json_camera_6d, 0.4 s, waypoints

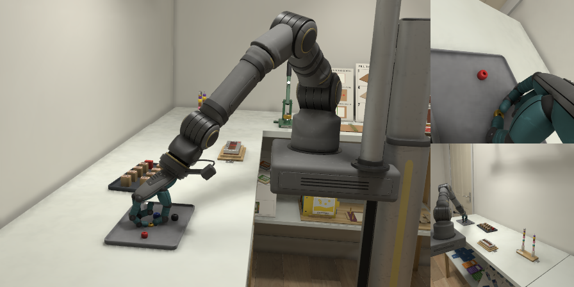R -129 166 908, -3 97 23, -92 6 -39, 2, tips 15 29 90, 15 49 91, 5 37 55. Base. Camera 1174, 3 -97 -23
{"arm": {"position": [-0.129, 0.166, 0.908], "rotation": [0.391, 0.224, -0.893, -0.920, 0.062, -0.387], "gripper": 0.002, "thumb": [0.015, 0.029, 0.090], "index": [0.015, 0.049, 0.091], "middle": [0.005, 0.037, 0.055]}, "base": [0.000, 0.000, 0.000]}

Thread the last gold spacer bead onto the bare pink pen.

{"arm": {"position": [-0.129, 0.158, 0.906], "rotation": [0.391, 0.225, -0.892, -0.920, 0.063, -0.387], "gripper": 0.000, "thumb": [0.015, 0.034, 0.088], "index": [0.016, 0.045, 0.090], "middle": [0.005, 0.038, 0.052]}, "base": [0.000, 0.000, 0.000]}
